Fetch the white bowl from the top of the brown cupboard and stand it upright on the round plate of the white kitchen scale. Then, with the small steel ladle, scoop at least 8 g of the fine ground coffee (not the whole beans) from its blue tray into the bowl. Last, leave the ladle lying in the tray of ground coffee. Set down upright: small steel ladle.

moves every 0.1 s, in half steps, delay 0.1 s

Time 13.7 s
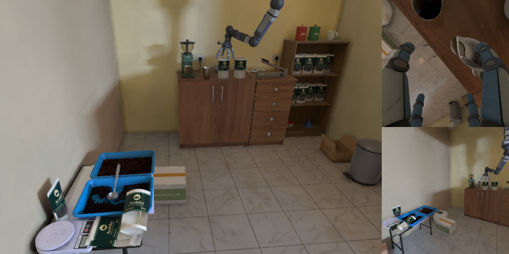C525 R584587854492599506597507522150t500414647i586500647m500586647r414500647e640548814

hold
R493490504501500501500t500504500i496500500m500496500r504500500
R480474511504500504500t500507500i493500500m500493500r507500500
R463460522508502511500t500510500i490500500m500490500r510500500
R449454530511502517500t500510500i490500500m500490500r510500500
R439454540515502521500t500509500i489500500m500489500r511500500
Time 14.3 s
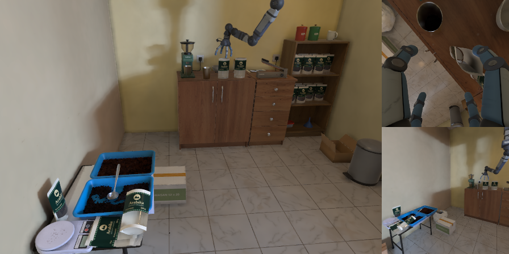C525 R576579859484598511597513522135t500424647i575500647m500575647r425500647e636545817

R436460546518500524500t500507500i489500500m500489500r511500500
R440478547518500527500t500505500i489500500m500489500r511500500
R443498545518502527500t500505500i489500500m500489500r511500500
R454516536515504524500t500506500i489500500m500489500r511500500
R469528525511504520500t500507500i489500500m500489500r511500500
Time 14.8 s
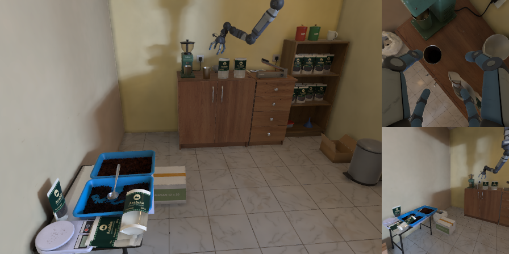C525 R559575871463589526592531524109t500434647i559500647m500559647r441500647e634543819

R483526514507504513500t500508500i489500500m500489500r511500500
Rt500509500i489500500m500489500r511500500
Rt500509500i488500500m500488500r512500500
Rt500509500i488500500m500488500r512500500
Rt500509500i488500500m500488500r512500500
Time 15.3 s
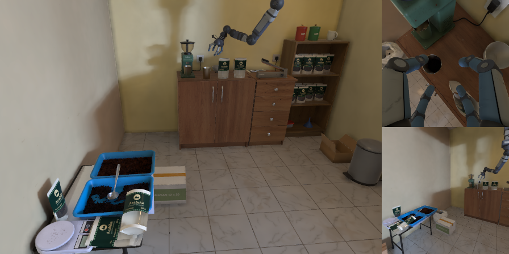C525 R557578873458586529590536523080t500447647i543500647m500543647r457500647e636545818

Rt500510500i494500500m500494500r506500500 B500501499
Rt500510500i494500500m500494500r506500500 B498504493
Rt500511500i496500500m500496500r504500500 B495510484
B492517473
Rt500506498i490500497m500490497r510500497 B489524462
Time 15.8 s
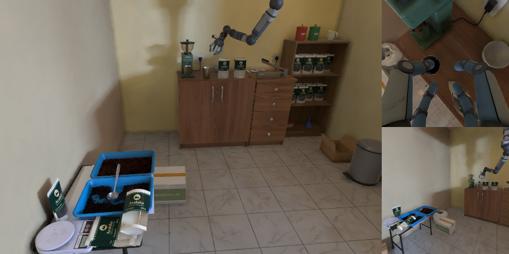C525 R557578876459586531591536519056t500462647i534500647m500534647r466500647e633545817

Rt500501500i499500500m500499500r501500500 B487529453
Rt500503500 B485534445
Rt500507499i493500498m500493498r507500498 B484539438
Rt500503500i502500500m500502500r498500500 B482544432
B481547428
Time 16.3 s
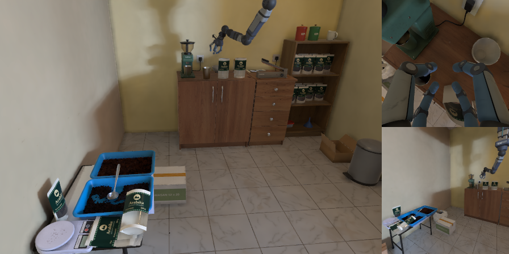C525 R558578889467586539593536499043t500469646i528500645m500528645r472500645e620545816

B480548424
B480549422
B480550421
B481550421
B481549424
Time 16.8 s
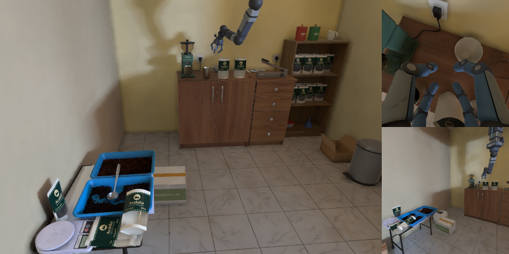C525 R565578907480586547589536472049t500468647i533500646m500533646r467500646e603545819

B481546428
B482543432
B484539438
B486534446
B488529454
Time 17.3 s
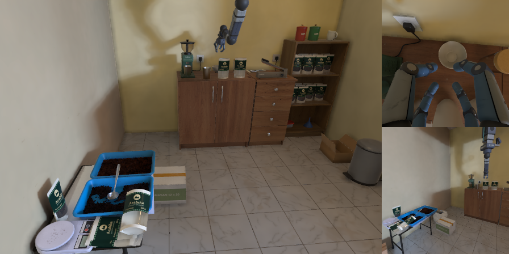C525 R575578921492586551579536451049t500468647i533500646m500533646r467500646e589545826

B490523463
B492517473
B495510484
B498504493
hold
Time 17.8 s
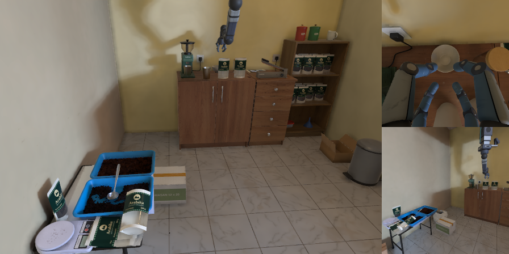C525 R579578925497586551574536444049t500468647i533500646m500533646r467500646e585545829

hold
hold
hold
R500504500500500500500
R500518500e500518500
R500534500e500536500
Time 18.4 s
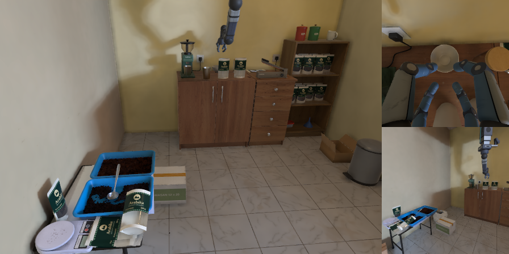C525 R579580925497586551574536444049t500468647i533500646m500533646r467500646e585546829

R500546500e500544500
R500548500e500542497
R500546500e500540497
R500534500e500538500
R500518500e500530503
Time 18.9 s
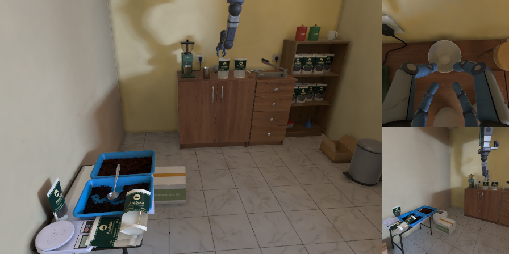C525 R579592925497586551574536444049t500468647i533500646m500533646r467500646e585557828

R500504500
hold
hold
hold
R499522499t500501500
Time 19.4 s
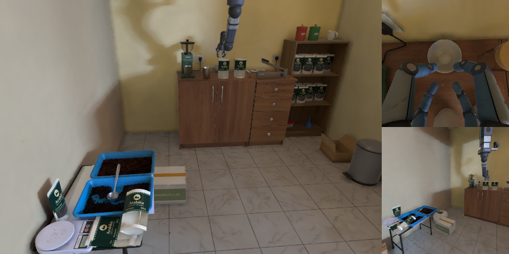C525 R579592925497586551574536444049t500468647i533500646m500533646r467500646e585559829

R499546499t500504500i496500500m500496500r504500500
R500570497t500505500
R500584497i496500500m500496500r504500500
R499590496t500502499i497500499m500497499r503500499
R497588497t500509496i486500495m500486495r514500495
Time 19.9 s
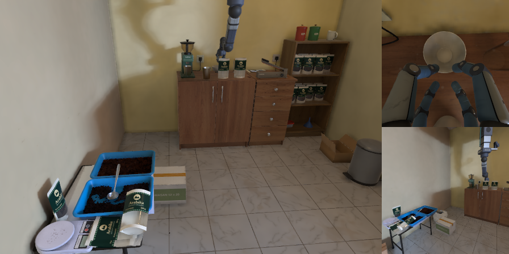C525 R579611924497586551574536444040t500472646i529500646m500529646r471500646e585561825

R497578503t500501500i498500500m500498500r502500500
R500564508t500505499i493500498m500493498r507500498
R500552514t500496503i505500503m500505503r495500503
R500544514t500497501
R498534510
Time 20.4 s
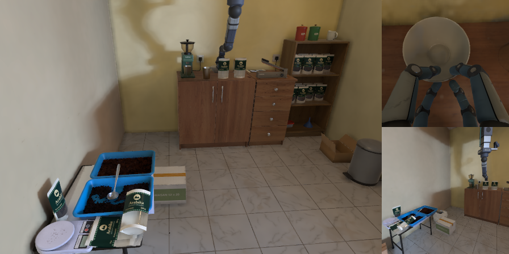C525 R579628927497586551574536444034t500475646i525499646m500525646r477501645e585559830

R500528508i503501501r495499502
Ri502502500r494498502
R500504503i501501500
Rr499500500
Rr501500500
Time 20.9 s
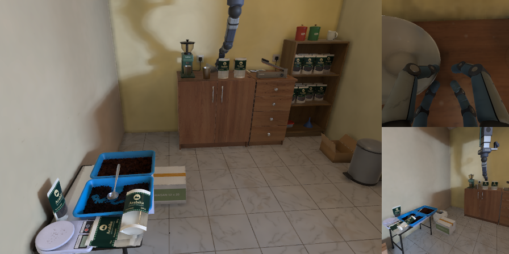C525 R579632928497586551574536444038t500473646i527500647m500526647r472500647e585557832

hold
hold
R500486494
R500472492t500501501
R502458487
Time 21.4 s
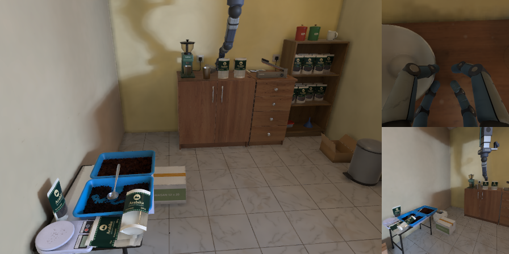C525 R579629927497586551574536444038t500473646i527500647m500527647r473500647e585558830

R496446484
R476450473500494500500
R452464465500488500500t500500499
R433484460500484500500
R424500459500484500500
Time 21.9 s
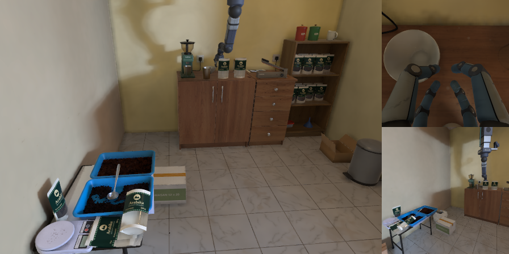C525 R569618919493586551578536450037t500474647i527500647m500527647r473500647e583564820

R441522474500488500500
R466542494500492500500
R486548508
R494546511
R497538511
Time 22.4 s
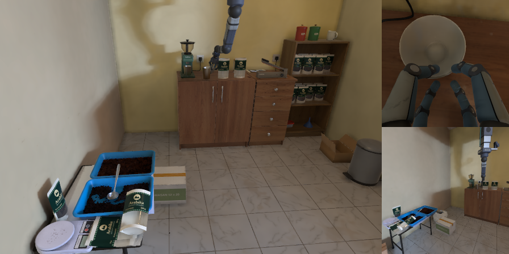C525 R560628917490586550582536455037t500473646i527499646m500527647r473500647e580563820

R498530507
R501516504
hold
Ri499502500
Ri499503500
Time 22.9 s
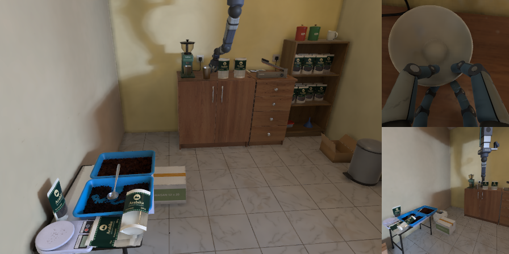C525 R560632918490586550582536455037t500473646i527499647m500527647r473500647e580562823

R501498499
R501488496
R502474493
R502460487i500503500
R500448486
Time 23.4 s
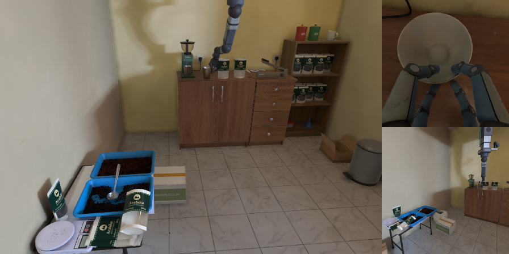C525 R560627916490586550581536455037t500473646i527501647m500527647r472501647e580564820

R485454481500496500500i501500500
R472470480500492500500i500498500
R475504491
R484534504
R491544514
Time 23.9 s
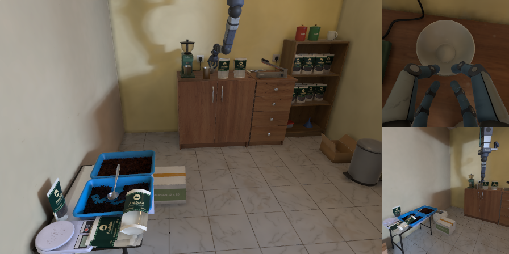C525 R556624913488586550583536458037t500473646i527500647m500527647r473500647e579565817

R496544513
R498536510
R500526506500498500500
R500514503
hold
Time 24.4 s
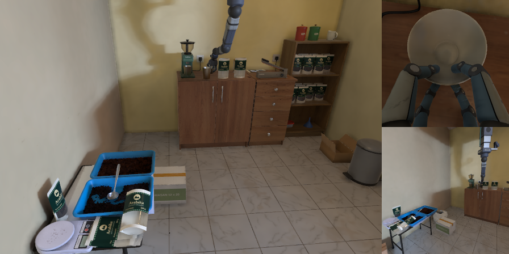C525 R555632916488586550583536458037t500473646i527500647m500527647r473500647e578563821

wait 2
Rt500503500i497500500m500496500r504500500
Rt500504500i495500500m500495500r506500500
Rt500504500i495500500m500494500
Rt500504501i495500500m500494500r506500500
Rt500504501i495500500m500494500r506500500
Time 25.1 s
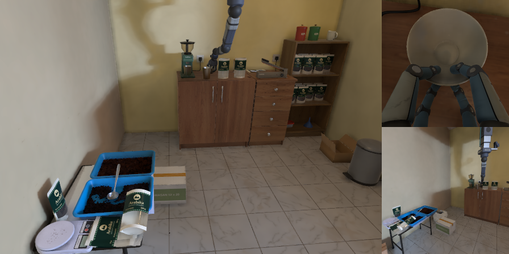C525 R555632916488586550583536458029t500477646i523500647m500522647r478500647e578563821

Rt500505500i495500500m500499500r506500500
Rt500506499i495500500m500500499r506500499
Rt500506500i495500500r501500499
Rt500505500i495500500
Rt500505500i494500500
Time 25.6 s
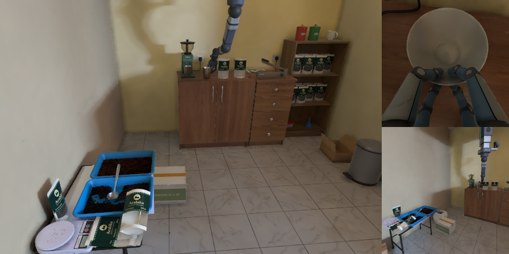C525 R555632916488586550583536458019t500485647i516500647m500520647r482500647e578563821

Rt500505500i494500500
Rt500505500i494500500
Rt500505500i494500500
Rt500506500i494500499
Rt500505497i492500495m501493497r507499497
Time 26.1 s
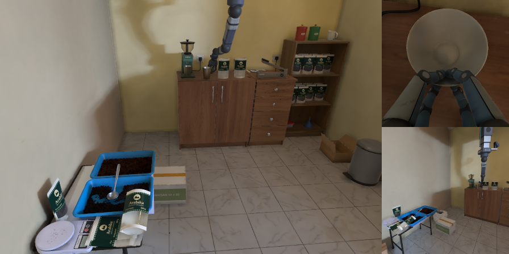C525 R555632916488586550583536458014t500491647i510501648m499521647r481501647e578563821

Rt500511493i483499489m501483492r517499492
Rt500516488i475499482m501475486r526499485
Rt500516489i475498482
R500490500i476498483m502482490r520498488
R499476501
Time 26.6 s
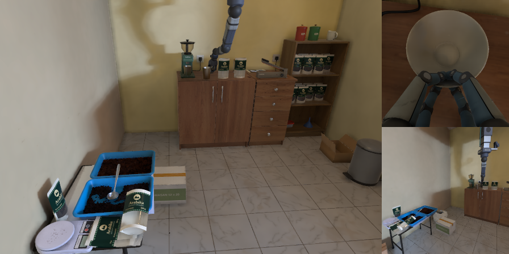C525 R555632916488586550583536458003t500495645i507503646m498514644r487502644e578563821

R499454501r519496488
R500428500501500501500t500515489i475498482m504481489r521495487
R501410499504500501500t500518487i472498478m504478486r524494484
R501398496t500520485i469498475m504476484r527494481
R499390496504500501500t500521485i468498474m505474483r528494480
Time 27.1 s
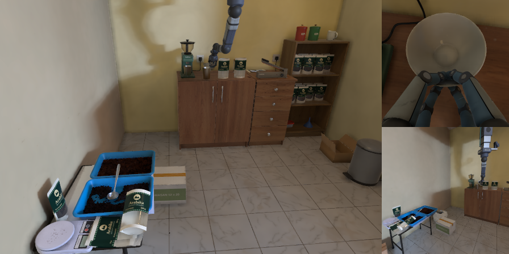C525 R555615915487585550583537458003t500495645i507502646m498514644r487502644e579564818

R500388497m505475483
R501390496504500501500r528493480
R502388493507500502500m506475483
R505396479507500502500
R512410458507500502500r528492480
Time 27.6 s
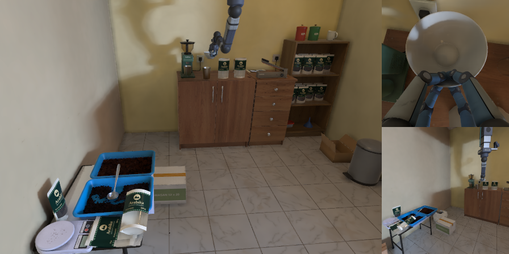C525 R555585913487583554583539460002t500495645i507502646m498513643r487502644e578563821

R515438444508500503500
R513472439508500503500
R510492453507500502500m507476484r528491480
R505498479t500521484
R501498499
